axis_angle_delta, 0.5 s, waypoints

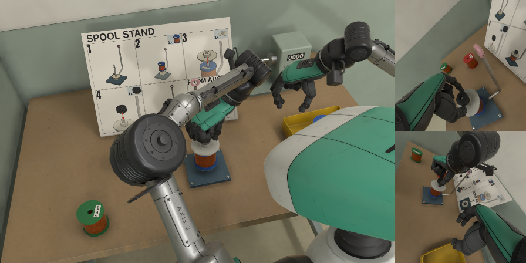R 500 -148 179, 0 0 -100, 76 65 0, 37, tips 15 21 124, 24 73 125, 6 73 126, -10 40 66, -22 39 60. L 538 71 132, 1 1 -100, -17 -99 -1, 18, tips 9 -24 124, 22 -70 125, 6 -44 69, -10 -41 62, -22 -40 56. Base. Camera -39 310 795, 65 -25 -72, -40 -91 -5

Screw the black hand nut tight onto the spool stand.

right position: 0.0 0.0 0.0; gripper: 3.7; thumb: 0.0 0.0 0.0; index: 0.0 0.0 0.0; middle: 0.0 -0.1 -0.1; ring: 0.0 0.0 0.0; little: 0.0 0.0 0.0
left position: 0.0 0.0 0.0; gripper: 0.0; thumb: 0.4 -1.5 -0.3; index: -0.5 1.6 -0.3; middle: 0.0 0.0 0.0; ring: 0.0 0.0 0.0; little: 0.0 0.0 0.0
